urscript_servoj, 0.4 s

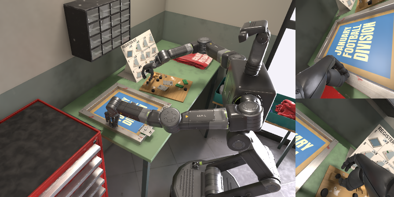R joints 84 61 -91 96 51 -63 65, 555 -360 101, 0 0 -100, 94 -33 0, 27, tips 15 26 125, 24 68 126, 6 68 125, -9 40 66, -21 39 59. L joints 76 6 -66 27 82 -65 -47, 653 94 40, -7 15 -99, -49 86 16, 0, tips 12 -44 123, 21 -45 123, 5 -48 124, -12 -51 122, -28 -88 110. Torso joints 287. Base. Camera 336 986 975, 12 -78 -61, -98 -19 5
servoj([1.4639, 1.0575, -1.5833, 1.6792, 0.8975, -1.1051, 1.1426]) # right
rq_move(183) # right
set_thumb([0.015, 0.026, 0.125]) # right
set_index([0.024, 0.068, 0.126]) # right
set_middle([0.006, 0.068, 0.125]) # right
set_ring([-0.009, 0.040, 0.066]) # right
set_little([-0.021, 0.039, 0.059]) # right
servoj([1.3310, 0.1117, -1.1451, 0.4719, 1.4396, -1.1359, -0.8240]) # left
rq_move(255) # left
set_thumb([0.012, -0.044, 0.123]) # left
set_index([0.021, -0.045, 0.123]) # left
set_middle([0.005, -0.048, 0.124]) # left
set_ring([-0.012, -0.051, 0.122]) # left
set_little([-0.028, -0.088, 0.110]) # left
set_torso([0.287])
set_base([0.000, 0.000, 0.0000])

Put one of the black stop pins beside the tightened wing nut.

servoj([1.4022, 1.0384, -1.5950, 1.6533, 0.8333, -1.0622, 1.1896]) # right
set_middle([0.006, 0.068, 0.126]) # right
servoj([1.3110, 0.1025, -1.1446, 0.4363, 1.4419, -1.1243, -0.8517]) # left
rq_move(253) # left
set_thumb([0.021, -0.082, 0.098]) # left
set_index([0.019, -0.026, 0.112]) # left
set_middle([0.005, -0.038, 0.118]) # left
set_little([-0.027, -0.087, 0.110]) # left
set_torso([0.286])
set_base([0.000, 0.000, 0.0002])
